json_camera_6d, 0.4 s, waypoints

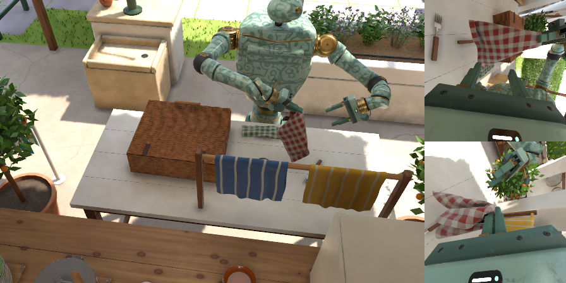R 368 -131 1658, 88 40 25, 42 -39 -82, 2. L 523 -108 1717, -85 33 42, -47 -83 -30, 60. Base. Camera 1474, 0 -68 -73
{"right": {"position": [0.368, -0.131, 1.658], "rotation": [0.235, -0.829, 0.507, 0.416, -0.386, -0.823], "gripper": 0.002}, "left": {"position": [0.523, -0.108, 1.717], "rotation": [-0.251, 0.450, -0.857, -0.469, -0.831, -0.299], "gripper": 0.060}, "base": [0.000, 0.000, 0.000]}

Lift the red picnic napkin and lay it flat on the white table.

{"right": {"position": [0.367, -0.138, 1.656], "rotation": [0.334, -0.837, 0.435, 0.525, -0.218, -0.823], "gripper": 0.004}, "left": {"position": [0.538, -0.100, 1.724], "rotation": [-0.255, 0.429, -0.866, -0.519, -0.817, -0.252], "gripper": 0.060}, "base": [0.000, 0.000, 0.000]}
